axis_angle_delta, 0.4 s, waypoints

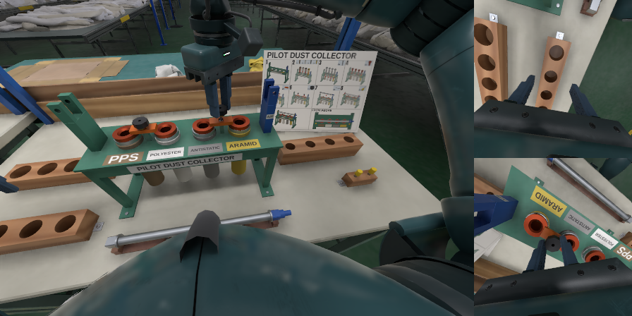R 424 -29 265, 0 0 -100, -70 71 0, 28. L 316 430 164, 1 0 -100, -100 0 -1, 70. Base. Head -10 48. Camera 107 -13 451, 66 -11 -75, -17 -99 0

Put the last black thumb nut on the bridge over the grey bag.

right position: 0.1 0.0 -1.3; rotation: 0.02 0.00 -1.00 16.5; gripper: 2.1
left position: 0.0 0.0 0.0; rotation: -0.17 0.98 -0.03 0.5
base: 0.0 0.0 0.0
